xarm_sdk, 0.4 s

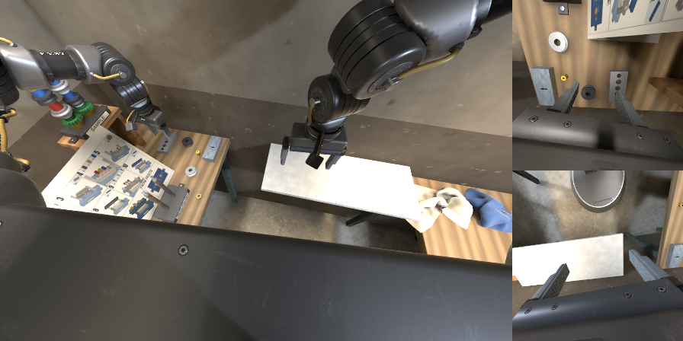R 375 -96 298, 0 0 -100, 0 100 0, 110. L 538 443 144, -1 -1 -100, 27 96 -1, 66. Base. Camera 115 8 699, 48 6 -88, 12 -99 0
right.set_servo_cartesian([375.4, -95.6, 297.9, -180.0, 0.0, 180.0])
right.set_gripper_position(850)
left.set_servo_cartesian([537.7, 443.2, 144.2, -179.2, -0.1, 164.4])
left.set_gripper_position(508)
base.move(0.0, 0.0, 0.0)

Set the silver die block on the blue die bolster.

right.set_servo_cartesian([375.3, -95.8, 297.8, -180.0, 0.0, 180.0])
left.set_servo_cartesian([582.8, 490.3, 83.2, -180.1, 0.2, 178.9])
